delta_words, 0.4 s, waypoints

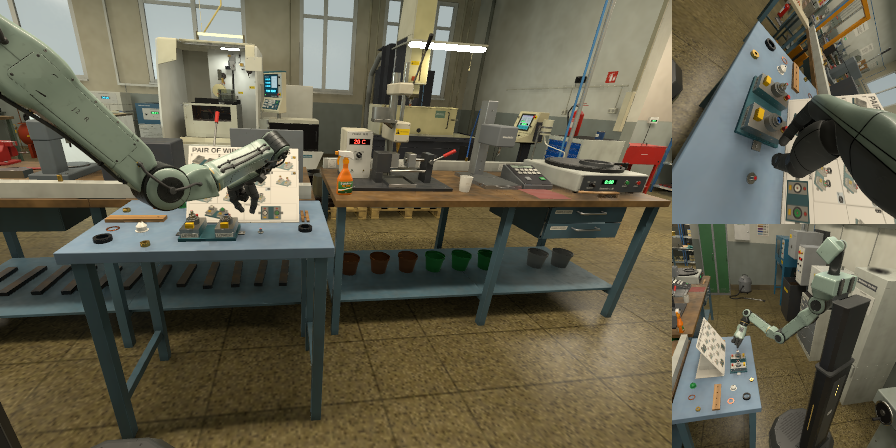R -289 362 1027, 5 96 28, -98 -1 19, 7, tips 20 38 149, 21 75 150, 8 52 90, -13 48 80. Base. Camera 1320, 2 37 93, 100 -5 0

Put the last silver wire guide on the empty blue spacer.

R right 41 down 55 away 16 tipnear 4 ccw 1 close 1t500500500i500500500m500500499r500500500 B500500500
